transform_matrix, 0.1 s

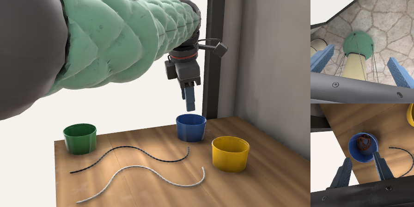R 1067 -436 109, 30 0 -95, -80 -54 -25, 44. L 443 37 396, 0 0 -100, 0 -100 0, 110. Camera 386 -688 354, 84 43 -33, 45 -89 -1
right matrix: 0.515 -0.804 0.297 1.067 -0.842 -0.540 -0.002 -0.436 0.162 -0.249 -0.955 0.109; gripper: 0.044
left matrix: 1.000 0.000 -0.002 0.443 0.000 -1.000 0.002 0.037 -0.002 -0.002 -1.000 0.396; gripper: 0.110

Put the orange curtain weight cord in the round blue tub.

right matrix: 0.514 -0.805 0.296 1.050 -0.843 -0.538 -0.001 -0.432 0.160 -0.249 -0.955 0.151; gripper: 0.062
